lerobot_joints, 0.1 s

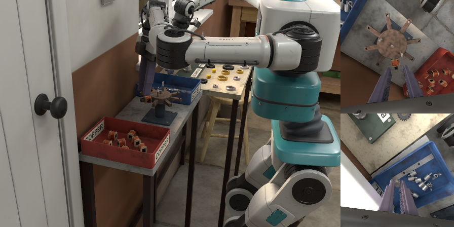R joints 109 55 -114 115 -94 74 -158, 457 -251 90, 19 -2 -98, -61 78 -13, 14. L joints 89 15 -83 88 80 -99 110, 490 47 121, 12 9 -99, -62 79 0, 32. Torso joints 325. Base. Camera 211 1196 619, 14 -88 -44, -98 -18 4
{"right_j1.pos": 108.6, "right_j2.pos": 54.7, "right_j3.pos": -113.6, "right_j4.pos": 115.5, "right_j5.pos": -94.1, "right_j6.pos": 73.6, "right_j7.pos": -157.8, "right_grip.pos": 11, "left_j1.pos": 88.5, "left_j2.pos": 15.1, "left_j3.pos": -83.4, "left_j4.pos": 88.4, "left_j5.pos": 80.3, "left_j6.pos": -99.3, "left_j7.pos": 110.1, "left_grip.pos": 25, "t1.pos": 325.4, "forward.pos": 0.0, "left.pos": 0.0, "turn_left.pos": 0.0}

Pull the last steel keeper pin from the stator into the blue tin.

{"right_j1.pos": 104.5, "right_j2.pos": 55.1, "right_j3.pos": -115.4, "right_j4.pos": 115.5, "right_j5.pos": -99.1, "right_j6.pos": 70.1, "right_j7.pos": -156.6, "right_grip.pos": 0, "left_j1.pos": 86.6, "left_j2.pos": 14.7, "left_j3.pos": -84.4, "left_j4.pos": 88.3, "left_j5.pos": 78.5, "left_j6.pos": -97.6, "left_j7.pos": 110.4, "left_grip.pos": 25, "t1.pos": 325.4, "forward.pos": 0.1, "left.pos": -0.1, "turn_left.pos": 0.0}
